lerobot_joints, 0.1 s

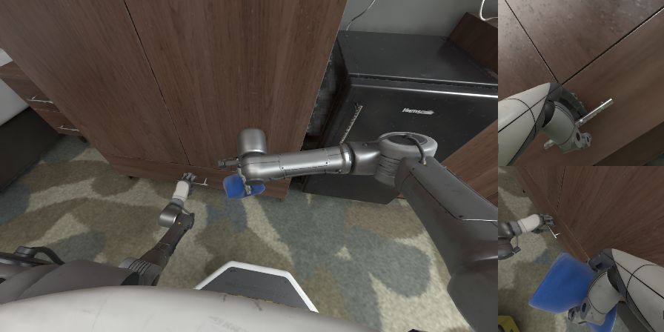R joints 69 22 -85 110 52 -81 83, 486 90 430, -35 -14 -93, 86 35 -37, 50, tips 12 11 134, 25 78 136, 7 77 137, -11 80 131. L joints 5 12 -4 49 7 31 7, 610 392 176, 74 0 -67, -67 1 -74, 36, tips 14 -25 134, 25 -77 135, 6 -77 136, -11 -77 131. Torso joints 327. Base. Head 10 52. Camera 128 14 1018, 60 10 -79, 17 -99 0
{"right_j1.pos": 68.7, "right_j2.pos": 21.8, "right_j3.pos": -85.2, "right_j4.pos": 109.8, "right_j5.pos": 51.8, "right_j6.pos": -80.6, "right_j7.pos": 82.8, "right_grip.pos": 49, "right_thumb_x.pos": 12.1, "right_thumb_y.pos": 10.8, "right_thumb_z.pos": 133.6, "right_index_x.pos": 25.2, "right_index_y.pos": 77.9, "right_index_z.pos": 135.8, "right_middle_x.pos": 6.8, "right_middle_y.pos": 77.2, "right_middle_z.pos": 136.8, "right_ring_x.pos": -11.4, "right_ring_y.pos": 80.0, "right_ring_z.pos": 131.3, "left_j1.pos": 4.9, "left_j2.pos": 12.3, "left_j3.pos": -4.5, "left_j4.pos": 49.2, "left_j5.pos": 6.7, "left_j6.pos": 31.5, "left_j7.pos": 7.1, "left_grip.pos": 35, "left_thumb_x.pos": 14.3, "left_thumb_y.pos": -24.6, "left_thumb_z.pos": 134.0, "left_index_x.pos": 24.9, "left_index_y.pos": -76.5, "left_index_z.pos": 135.5, "left_middle_x.pos": 6.3, "left_middle_y.pos": -77.1, "left_middle_z.pos": 135.6, "left_ring_x.pos": -11.4, "left_ring_y.pos": -77.2, "left_ring_z.pos": 131.1, "t1.pos": 327.0, "forward.pos": 0.0, "left.pos": 0.0, "turn_left.pos": 0.0, "pan.pos": 9.8, "tilt.pos": 52.0}

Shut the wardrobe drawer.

{"right_j1.pos": 68.8, "right_j2.pos": 21.8, "right_j3.pos": -85.1, "right_j4.pos": 109.8, "right_j5.pos": 51.8, "right_j6.pos": -80.7, "right_j7.pos": 82.8, "right_grip.pos": 34, "right_thumb_x.pos": 14.1, "right_thumb_y.pos": 34.7, "right_thumb_z.pos": 131.4, "right_index_x.pos": 24.0, "right_index_y.pos": 64.0, "right_index_z.pos": 132.8, "right_middle_x.pos": 6.5, "right_middle_y.pos": 65.3, "right_middle_z.pos": 133.3, "right_ring_x.pos": -11.7, "right_ring_y.pos": 75.9, "right_ring_z.pos": 130.7, "left_j1.pos": 4.9, "left_j2.pos": 12.3, "left_j3.pos": -4.5, "left_j4.pos": 49.2, "left_j5.pos": 6.7, "left_j6.pos": 31.5, "left_j7.pos": 7.1, "left_grip.pos": 27, "left_thumb_x.pos": 15.3, "left_thumb_y.pos": -28.6, "left_thumb_z.pos": 134.0, "left_index_x.pos": 24.9, "left_index_y.pos": -71.5, "left_index_z.pos": 135.5, "left_middle_x.pos": 6.3, "left_middle_y.pos": -71.5, "left_middle_z.pos": 135.6, "left_ring_x.pos": -11.4, "left_ring_y.pos": -73.2, "left_ring_z.pos": 131.1, "t1.pos": 327.1, "forward.pos": -0.1, "left.pos": 0.1, "turn_left.pos": 0.0, "pan.pos": 9.7, "tilt.pos": 52.0}
